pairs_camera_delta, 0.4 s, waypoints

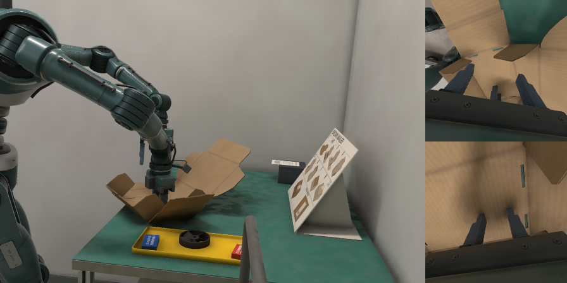R -166 215 1365, -5 98 19, 54 19 -82, 40. L -200 73 1512, -9 100 2, 100 9 4, 80. Base. Camera 1251, 6 -98 -19

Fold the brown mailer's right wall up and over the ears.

R: position x=-1 y=+11 z=+1 rotation rx=+0.1 ry=+0.0 rz=+0.1 | L: position x=+9 y=+0 z=+9 rotation rx=+4.0 ry=-15.5 rz=+4.0 grip=+14 | base forward=+0 left=+0 turn_left=+0.0
